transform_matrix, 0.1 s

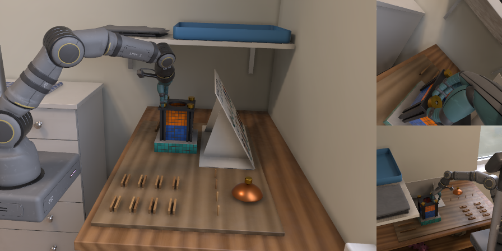R 431 358 995, -1 -1 -100, -1 100 -1, 19, tips 12 22 104, 20 53 105, 6 55 105. Base. Camera 600 -832 1344, -6 94 -34, 100 7 3
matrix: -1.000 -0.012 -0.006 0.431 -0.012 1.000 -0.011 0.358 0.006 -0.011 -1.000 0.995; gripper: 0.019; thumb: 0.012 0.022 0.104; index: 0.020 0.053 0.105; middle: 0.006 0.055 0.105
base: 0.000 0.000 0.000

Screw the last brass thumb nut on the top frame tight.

matrix: -0.876 0.482 -0.003 0.431 0.482 0.876 -0.003 0.357 0.001 -0.004 -1.000 0.995; gripper: 0.004; thumb: 0.014 0.029 0.103; index: 0.019 0.050 0.104; middle: 0.006 0.050 0.104
